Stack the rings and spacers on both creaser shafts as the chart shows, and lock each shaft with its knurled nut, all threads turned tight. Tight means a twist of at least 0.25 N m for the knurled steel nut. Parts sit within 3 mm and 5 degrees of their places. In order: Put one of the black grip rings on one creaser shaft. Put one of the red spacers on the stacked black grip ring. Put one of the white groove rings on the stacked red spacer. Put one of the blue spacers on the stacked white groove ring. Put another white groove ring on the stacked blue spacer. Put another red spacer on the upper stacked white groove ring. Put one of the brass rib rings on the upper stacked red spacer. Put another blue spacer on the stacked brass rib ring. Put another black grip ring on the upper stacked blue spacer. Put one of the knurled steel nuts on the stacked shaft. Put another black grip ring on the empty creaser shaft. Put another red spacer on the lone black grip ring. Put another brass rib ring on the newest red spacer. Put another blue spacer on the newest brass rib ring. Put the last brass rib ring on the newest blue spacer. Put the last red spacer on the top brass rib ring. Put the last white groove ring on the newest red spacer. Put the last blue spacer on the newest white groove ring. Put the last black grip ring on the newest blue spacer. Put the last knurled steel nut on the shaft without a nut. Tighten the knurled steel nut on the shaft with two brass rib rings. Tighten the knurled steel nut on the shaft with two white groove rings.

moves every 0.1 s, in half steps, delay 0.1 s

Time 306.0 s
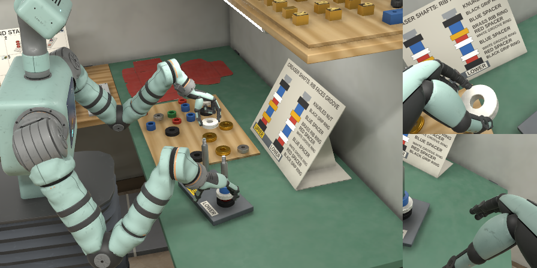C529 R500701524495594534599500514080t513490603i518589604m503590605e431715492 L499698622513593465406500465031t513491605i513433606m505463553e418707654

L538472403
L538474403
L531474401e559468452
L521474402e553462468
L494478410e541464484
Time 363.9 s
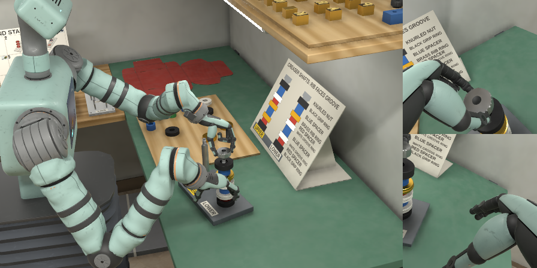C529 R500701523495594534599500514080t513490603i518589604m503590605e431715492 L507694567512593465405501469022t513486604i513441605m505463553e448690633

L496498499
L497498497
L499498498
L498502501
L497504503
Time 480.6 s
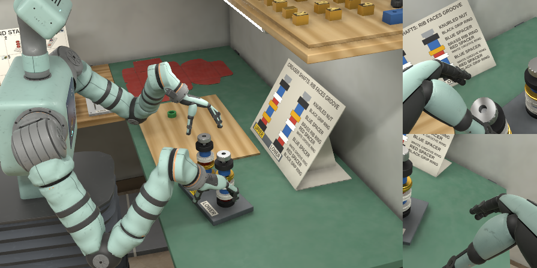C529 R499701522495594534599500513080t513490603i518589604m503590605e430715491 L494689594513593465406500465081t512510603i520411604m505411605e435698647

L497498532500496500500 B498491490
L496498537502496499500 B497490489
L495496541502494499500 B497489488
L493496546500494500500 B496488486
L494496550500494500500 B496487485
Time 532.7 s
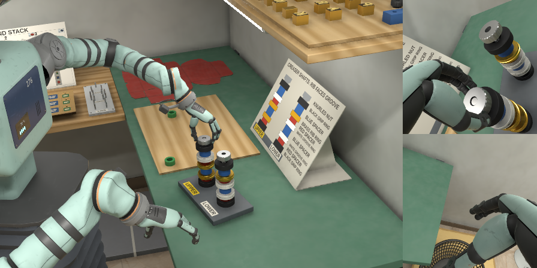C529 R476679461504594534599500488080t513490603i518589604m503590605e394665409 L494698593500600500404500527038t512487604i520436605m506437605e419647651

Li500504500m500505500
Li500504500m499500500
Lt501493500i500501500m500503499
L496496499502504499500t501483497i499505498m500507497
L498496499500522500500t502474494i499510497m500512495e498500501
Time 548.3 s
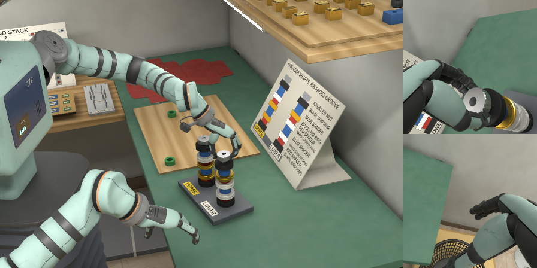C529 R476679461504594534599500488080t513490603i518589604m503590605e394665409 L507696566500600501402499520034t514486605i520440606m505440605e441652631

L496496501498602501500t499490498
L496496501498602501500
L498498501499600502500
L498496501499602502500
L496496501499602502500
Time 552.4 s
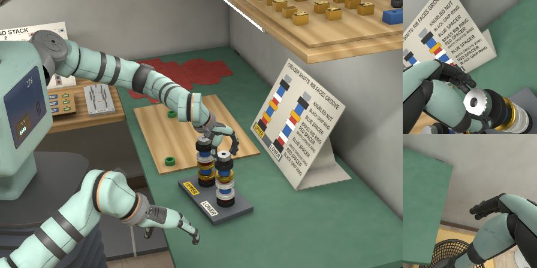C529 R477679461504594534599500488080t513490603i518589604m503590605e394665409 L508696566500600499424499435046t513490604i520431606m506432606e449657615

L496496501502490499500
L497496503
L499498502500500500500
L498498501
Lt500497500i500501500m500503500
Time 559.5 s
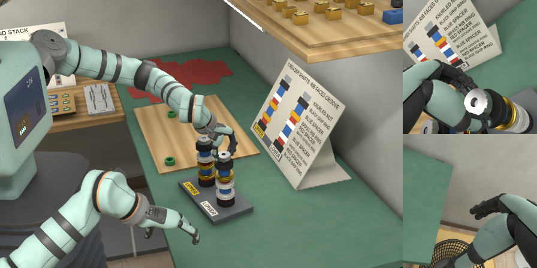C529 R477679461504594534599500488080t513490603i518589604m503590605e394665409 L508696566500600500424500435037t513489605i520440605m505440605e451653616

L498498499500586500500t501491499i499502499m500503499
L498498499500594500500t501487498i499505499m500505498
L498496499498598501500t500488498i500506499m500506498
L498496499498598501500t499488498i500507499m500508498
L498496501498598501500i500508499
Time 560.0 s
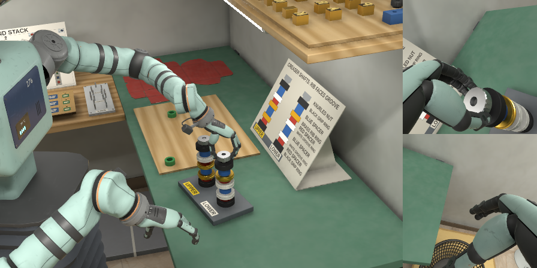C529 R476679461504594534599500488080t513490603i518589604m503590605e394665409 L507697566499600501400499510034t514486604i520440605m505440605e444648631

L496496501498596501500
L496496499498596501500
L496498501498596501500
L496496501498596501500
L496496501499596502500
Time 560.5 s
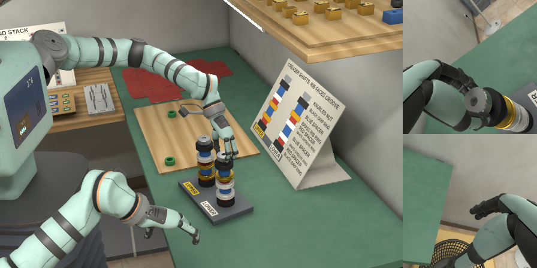C529 R477679461504594534599500488080t513490603i518589604m503590605e394665409 L507697566500600501448499586033t514486604i521440606m505440605e443642635

L496498501499596502500
L496496501500598500500
L494496502500598500500
L495496504501598502500
L497496503501594502500
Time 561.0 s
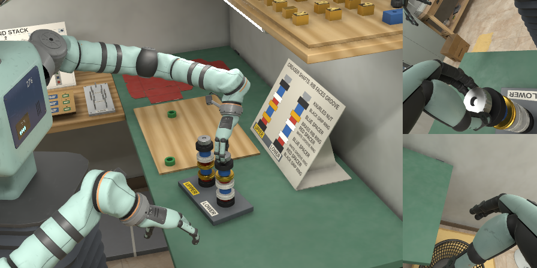C529 R476679461504594534599500488080t513490603i518589604m503590605e394665409 L507697565500600500537500593033t514486604i521440606m505440606e454644618

L497496503502578499500t498493499i499505499m500506498
L497496503502558499500t498491499m500507498
L497496503502532499500t498490498i499507498
L497496503502510499500t499488498m500508497
hold
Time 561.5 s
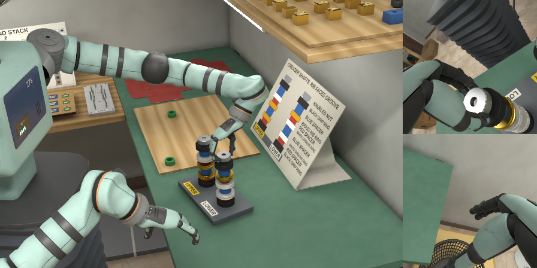C529 R476679460504594534599500488080t513490603i518589604m503590605e394665409 L507697566500600500585500553033t512486604i520440606m505440606e461641599

hold
L498496501t500494499i499503499m500504499
L498496501500494500500t500501500i500500501m500500501
L498496501500476500500i500499500m500499500
L498496501500454500500t500502500i500499500m500499500
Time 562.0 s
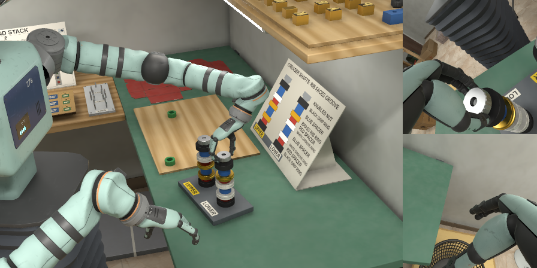C529 R476679461504594534599500488080t513490603i518589604m503590605e394665409 L507697566500600500583500555036t512487604i520439606m506439606e461641599

L499496502500428500500t500502500i500498499m500498499
L499498502500408500500t500503500i500498500m500497500
L499498502500402500500t500504500i500493500m500493500e456510592
L498496501500400500500t500501500
L498498501498398501500t501500500
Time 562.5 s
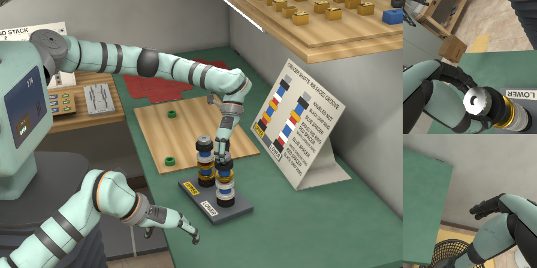C529 R476679461504594534599500488080t513490603i518589604m503590605e394665409 L507697566500600502521498598044t512491604i521434606m506434606e453644620

L500496500498398499500i499499500m500499500
L500496500498400499500
L498498501498400499500
L496498499500402500500
L498496499499402498500
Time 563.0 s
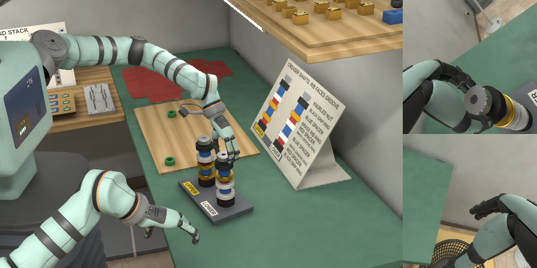C529 R476679461504594534599500488080t513490603i518589604m503590605e394665409 L507697566499600501432499573046t513490604i520432605m506431606e443640636

L500496500499400498500
L501496502499400498500
L501496502499398498500
L498496501502398499500
L499498502502400499500
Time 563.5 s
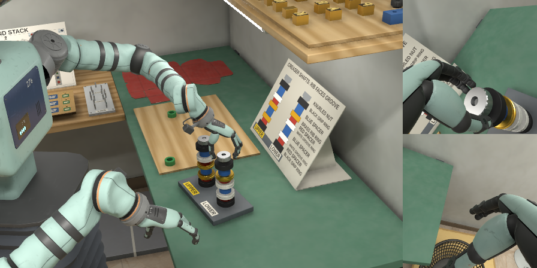C529 R476679461504594534599500488080t513490603i518589604m503590605e394665409 L508697566499600499401499486046t513490604i520432605m506431606e446645630

L497498503502404499500
L496496501502420501500
L496496501502440501500
L496498501502468501500
L498498501502490499500
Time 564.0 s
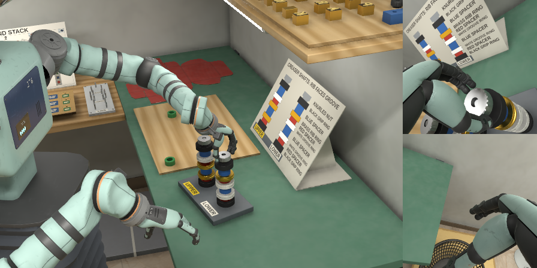C529 R477679460504594534599500488080t513490603i518589604m503590605e394665409 L507696566500600499436499423046t513490604i520432605m506431606e453650614

hold
hold
L496496501t500497500i500503500m500503500
L496496501500502500500t500494500i500505500m500506500
hold
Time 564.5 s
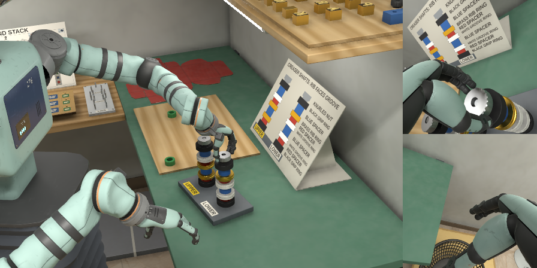C529 R476679461504594534599500488080t513490603i518589604m503590605e394665409 L507696567500600500437500422044t513489604i520433606m506433606e454650612

L498498501t500501500i500505500m500506500
Lt500501500i500505500m500506500
L499498502500504500500i500505500m500506500
L499498502500522500500i500506500m500501499
L498498501498546501500t500497500i500501500m500502499
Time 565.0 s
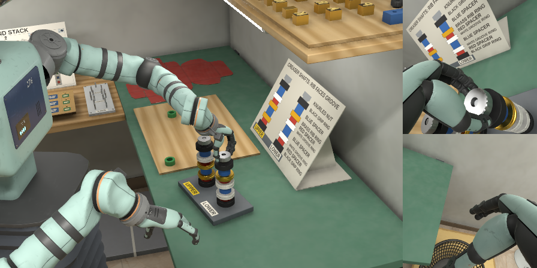C529 R477679461504594534599500488080t513490603i518589604m503590605e394665409 L507697567500600500434500425036t513489604i520440606m505441606e454650613

L498496499498572501500t500492499i500503499m500504498
L498496499500592500500t501487498i500505498m500506498
L498498499500600500500t500487498i499507498m500507498
L498496499500602500500i499508498m500508498e471466563
L496496499498602501500
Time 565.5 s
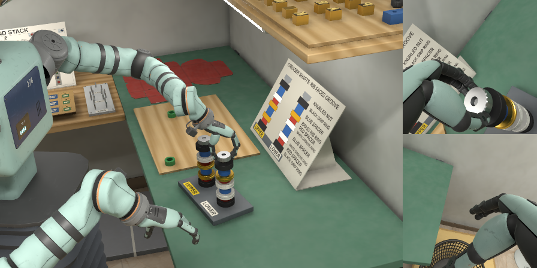C529 R476679461504594534599500488080t513490603i518589604m503590605e394665409 L508697566499600501400499493033t513486604i520440605m506441605e447648627

L496498499498604501500
L494498500499602502500
L494496500498600501500
L494496502498600501500
L494496502498602501500
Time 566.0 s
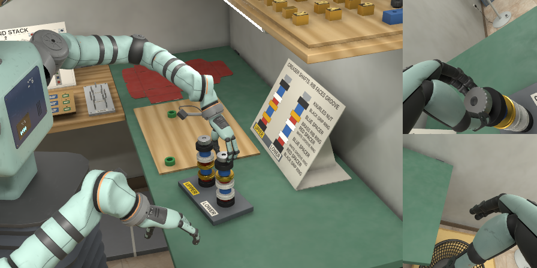C529 R477679461504594534599500488080t513490603i518589604m503590605e394665409 L507697566500600501439499579033t513486604i520439605m506441606e443639636

L494496502499602502500
L494496502499602502500
L494496502499604502500
L495496504501602502500
L495496504500602500500
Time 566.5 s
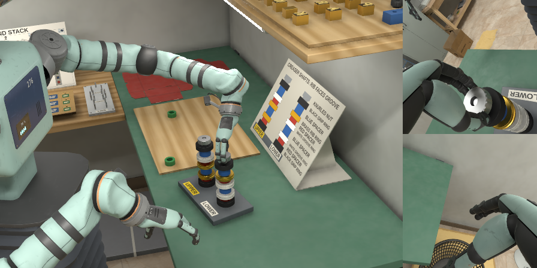C529 R477679460504594534599500488080t513490603i518589604m503590605e394665409 L507697565500600500532500595033t512486604i520439605m506440606e452643622

L495496504500598500500
L495496504500582500500
L495496506502562499500
L495496506502532499500
L497496505502510499500
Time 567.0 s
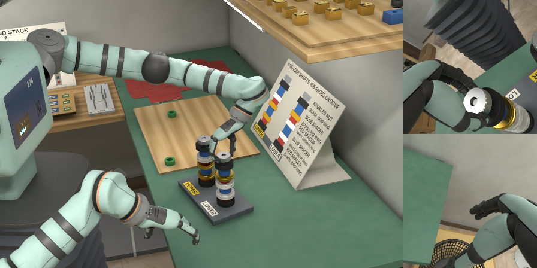C529 R477679460504594534599500488080t513490603i518589604m503590605e394665409 L507697566500600499588501547033t512486604i520440605m506441606e461640598

L497496505
Lt502489498
Lt502491499i500506499m500506498
L497496505500496500500t501497500i500502500m500502500
L497496505500492500500t500501500i500499500m500499500
L497496505500476500500t500501500m500499500
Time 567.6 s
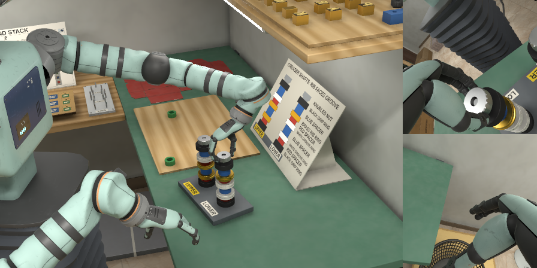C529 R476679460504594534599500488080t513490603i518589604m503590605e394665409 L507697566500600500589500546034t512486604i520440605m506440606e462640597

L497496503500452500500t500502500i500498500m500498500
L498498501500426500500t500503500i500498500m500498500
L499498502500408500500t500505500i500494500m500494499
L499496502500400500500t501503500m500493499e457508596
L498496501500398500500t501500500i500496500m500495499
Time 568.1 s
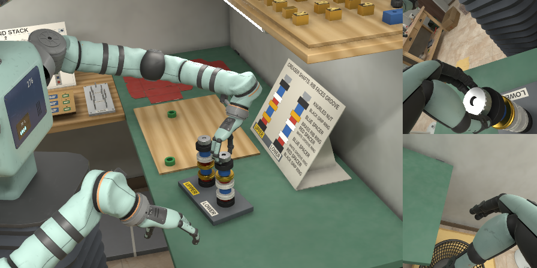C529 R477679461504594534599500488080t513490603i518589604m503590605e394665409 L507697566500600501554499584042t512490604i520436605m506436606e457643613

L498498501498398499500
L500496500498398499500
L500496500498398499500
L498496501498398499500
L496496499498400499500
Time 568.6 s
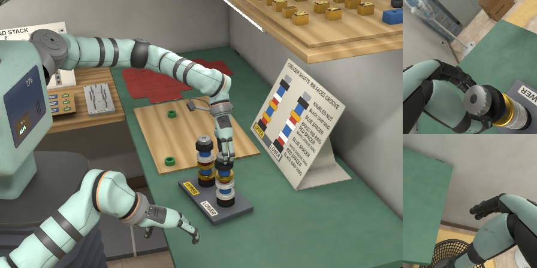C529 R476679461504594534599500488080t513490603i518589604m503590605e394665409 L508697566499600502462498592046t513490604i520432605m506431605e445641633

L495496497499402498500m500501500
L499494498499402498500
L500494500498400499500
L499496502499400498500
L499498502501400498500
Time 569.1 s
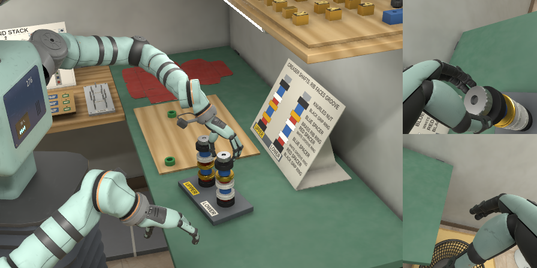C529 R476679461504594534599500488080t513490603i518589604m503590605e394665409 L507697566499600500402499522046t513490604i520432605m506432605e445641634

L498498501502400499500
L496496499502402499500
L496496501502420499500e532510439
L496498501502440499500
L496498501501468502500
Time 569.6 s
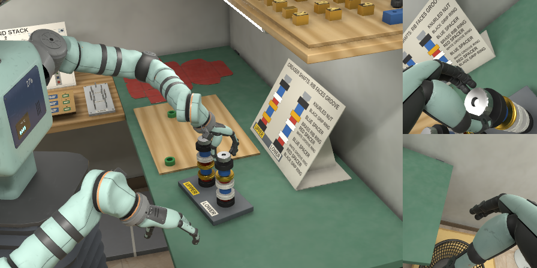C529 R477679461504594534599500488080t513490603i518589604m503590605e394665409 L508697567500600499422500437046t513490604i520432605m506432605e453647618

L498496501501490502500
hold
hold
Lt500497500i500503500m500503500
L498498501500502500500t500495500i500505500m500505500
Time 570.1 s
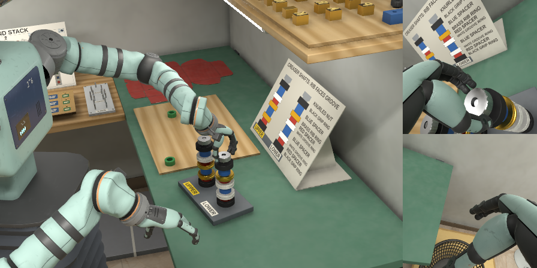C529 R476679461504594534599500488080t513490603i518589604m503590605e394665409 L507697567499600500432500427046t513490604i520432605m506432605e454647614

Lt500495500i500505500
Lt500501500i500506500m500505500
Lt500501500i500506500m500505500
L499496502499504498500i500506500m500505500
L499496502499522498500i500501500m500505500
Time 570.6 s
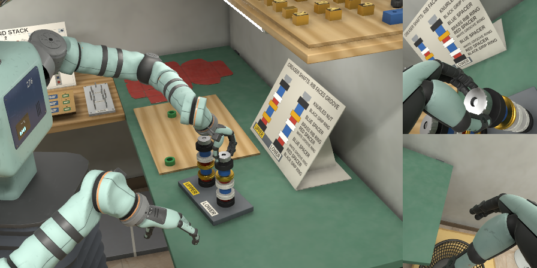C529 R476679461504594534599500488080t513490603i518589604m503590605e394665409 L507697566499600500431500427037t513489604i520439606m506439605e454647614

L498498501500546500500t500498500i500502500m499500500
L496498499500572500500t500492499i499503499m500501499
L496498499498592501500t500488499i499506499m500503499
L498498499498600501500t500487498i499508498m500505498
L498498499500602500500i499509498e471468557
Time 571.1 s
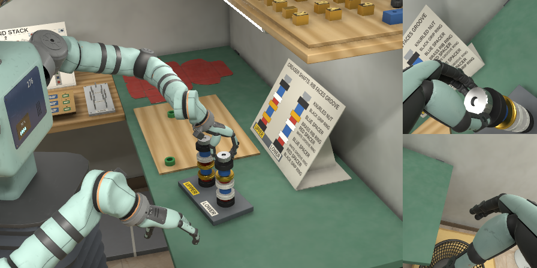C529 R477679461504594534599500488080t513490603i518589604m503590605e394665409 L507697566500600500404500472034t513487604i520440606m505440605e449646626

L496498499500602500500
L496498499499602502500t500490499
L494498500499602502500
L496498501498602501500
L496498501498600501500
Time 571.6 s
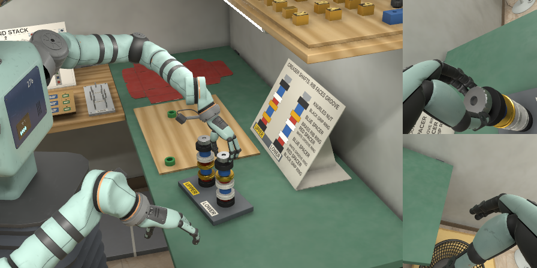C529 R477679461504594534599500488080t513490603i518589604m503590605e394665409 L507697566499600501423499564033t512486604i520440606m505440605e444638636

L494496502498600501500
L494498502499602502500
L494498502499602502500
L494496502499602502500
L495496504500602500500
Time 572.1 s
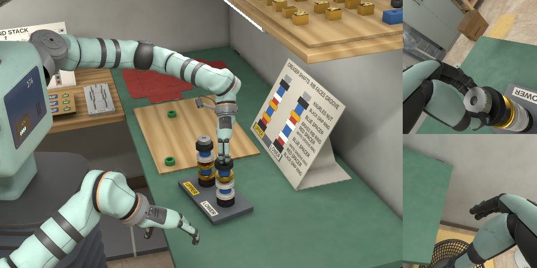C529 R477679460504594534599500488080t513490603i518589604m503590605e394665409 L507697566500600500510500600033t512485604i520439606m505440605e451642625

L495496504500602500500
L495496504502600499500t501493499
L495496504502582499500t501495499i499508498m500504499
L495496506502560499500
L497496505502534499500
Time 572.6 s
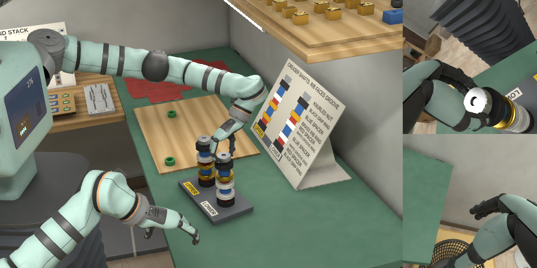C529 R477679460504594534599500488080t513490603i518589604m503590605e394665409 L507697566500600499585501553034t512486604i520440606m505440605e461640600

Lt501492499
hold
Lt501491499m500504499
L497496505t501493499i500506499
Lt500498500i500502500m500501500
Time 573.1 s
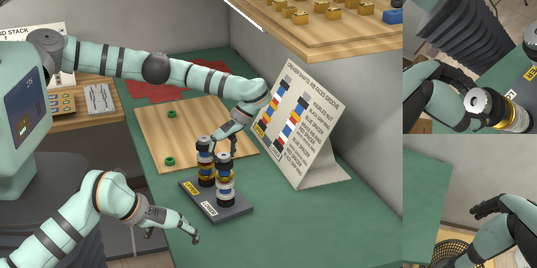C529 R476679460504594534599500488080t513490603i518589604m503590605e394665409 L507697566500600500592500539034t512486604i520440606m505440605e462639594

L497496505500492500500t500501500i500499500m500499500
L497496505500472500500t500502500m500499500
L497498503500450500500t500502500i500498500m500498500
L499498502500424500500t500503500i500498500m500498500
L499498502500404500500t500505500i500494500m500494500
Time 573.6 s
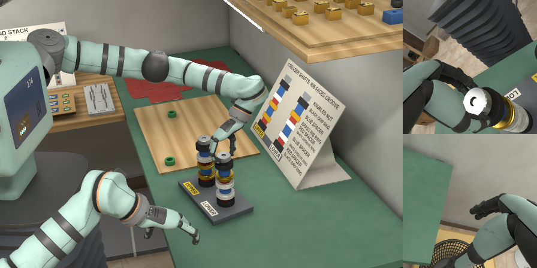C529 R477679461504594534599500488080t513490603i518589604m503590605e394665409 L507697566500600500578500562038t512488604i520438606m505438605e461640601

L499496502500394500500t501502500i500494500m500494500
L499496502498392499500t501500500
L500496500498394499500
L500496500498394499500e452500570
L500496500499392498500
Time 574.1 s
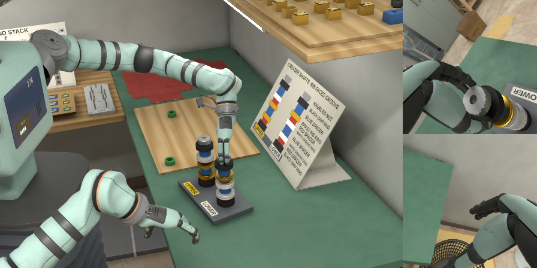C529 R476679461504594534599500488080t513490603i518589604m503590605e394665409 L507697566499600502491498600047t512491604i520432606m505431605e449643626

L498496501498394499500
L496496499498396499500
L498496499498396499500e493510504
L500496500498396499500
L500494500499394498500
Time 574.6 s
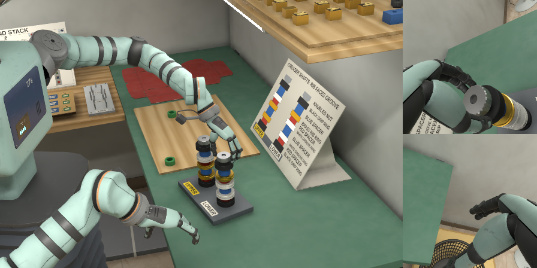C529 R476679461504594534599500488080t513490603i518589604m503590605e394665409 L507697566498600501411498545047t512490604i520431606m505431605e443641636

L498496501501394498500
L498496501501394498500
L498496501502394499500
L496496501502398499500
L496498501502416499500
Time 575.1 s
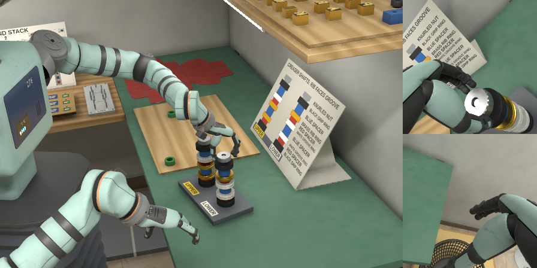C529 R477679461504594534599500488080t513490603i518589604m503590605e394665409 L508697567500600499414499448047t512490604i520431606m505431605e449649622

L496498501502440499500e527490450
L496496501502466501500
hold
hold
hold
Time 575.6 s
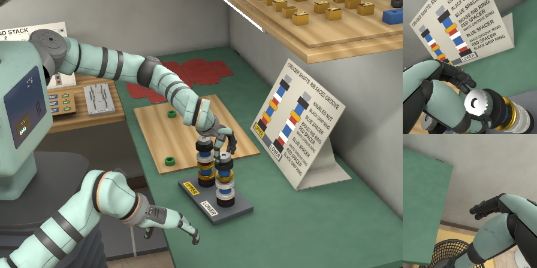C529 R477679461504594534599500488080t513490603i518589604m503590605e394665409 L508697567500600500440500420047t512490604i520431606m505431605e455649612

L496498501t500496500i500503500m500503500
L498500501498502501500t500494500i500505500m500505500
L498498501m500505500
Lt501500500i500506500m500505500
Li500507500m500505500
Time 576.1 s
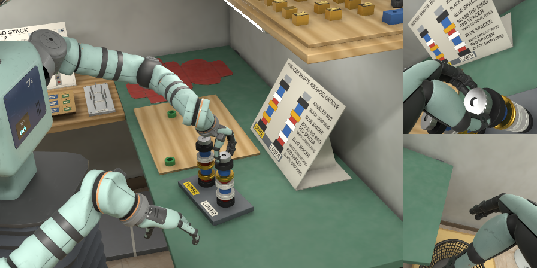C529 R476679460504594534599500488080t513490603i518589604m503590605e394665409 L507697566499600500439499420039t512488604i520436606m505436605e454649612

L499498502499504498500t500501500i500506500m500505500
L498498501499522498500i500505500m500505500
L498498501500546500500i500501499m500505500
L498498501500572500500t500495500i499505499m500501499
L498498499500592500500t501489499i499506498m500502498
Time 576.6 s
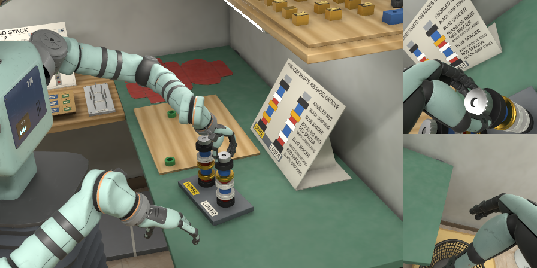C529 R477679461504594534599500488080t513490603i518589604m503590605e394665409 L508697567500600500421500438036t513489604i520441606m505442606e452650616

L498498499500600500500t501487498i499508498m500504498e468474570
L498498499498602501500t500487498i499509498m500505498
L496496499498602501500
L496498499498602501500
L496498499498604501500
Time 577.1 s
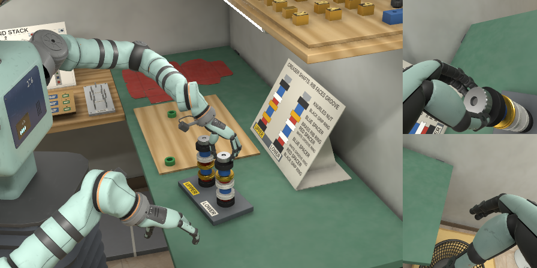C529 R477679461504594534599500488080t513490603i518589604m503590605e394665409 L508697566499600501404499529033t513486604i520440606m505441605e444644633

L494496500500602500500
L496496501500600500500
L496498501498600501500
L494496502498602501500
L494496502499602502500
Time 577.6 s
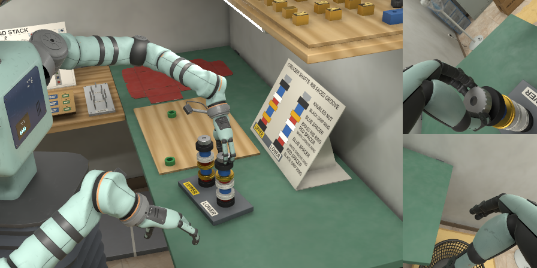C529 R476679460504594534599500488080t513490603i518589604m503590605e394665409 L507697566501600501470499595033t513486604i521440606m505440605e445640634

L495496504499602502500
L495496504501602502500
L495496504500602500500
L495496504500598500500
L497496503502582499500
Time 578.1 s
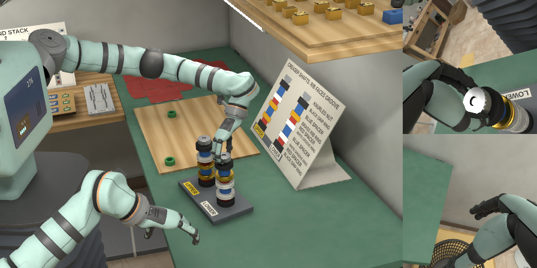C529 R477679460504594534599500488080t513490603i518589604m503590605e394665409 L507698566500600499563501578033t512486604i521440606m505440605e457642613

L497496503502562499500
L497496503502534499500
hold
L497496505
hold
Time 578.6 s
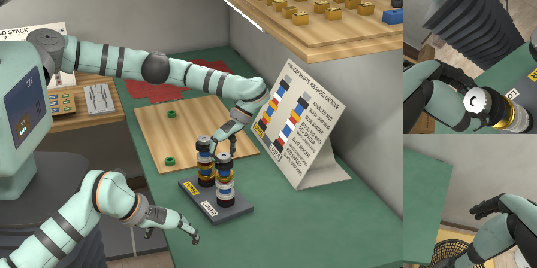C529 R476679460504594534599500488080t513490603i518589604m503590605e394665409 L507698566500600500587500549033t512486604i521440606m505440605e462640597

Lt501492499i499508498m500505499
L497496503500498500500t501498500i500503500m500502500
L497496503500494500500t500501500i500499500m500499500
L497496505500476500500t500501500i500498500
L497498503500452500500t500502500i500498500m500498500
L499498502500428500500t500502500i500498500m500498500
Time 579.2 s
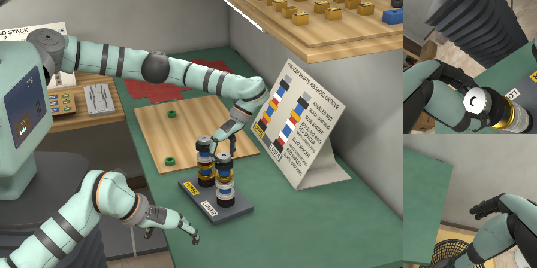C529 R477679460504594534599500488080t513490603i518589604m503590605e394665409 L507697566500600500583500556036t512487604i521438606m505438605e461641600

L499496502500410500500t500505500i499494500m500494500e465508594
L498496501499402498500t501503500i499493500
L498498501499398498500t501501500i499495499m501496500
L500496500498398499500
L500496500498400499500t500499500
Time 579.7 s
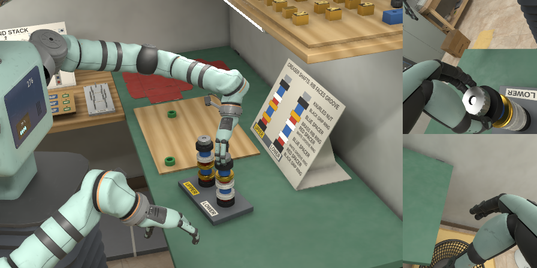C529 R476679461504594534599500488080t513490603i518589604m503590605e394665409 L507698566500600502515498599046t512491604i520432606m505432605e451643624

L500496500498400499500
L498498501498400499500
L496498499498402501500i500501500
L498496499498402501500
L500496500499400498500
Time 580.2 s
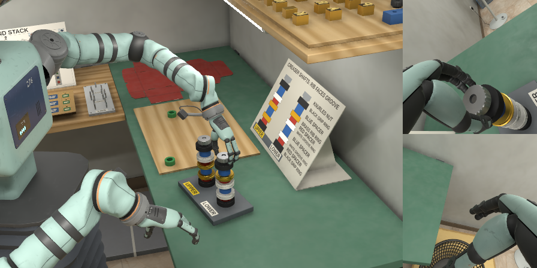C529 R476679461504594534599500488080t513490603i518589604m503590605e394665409 L507698566499600501428498569046t513490604i520431605m506432605e444637636

L501496502499398498500
L501496502499398498500
L501496502501400498500
L499496502502400499500
L496496501502402499500e537516429
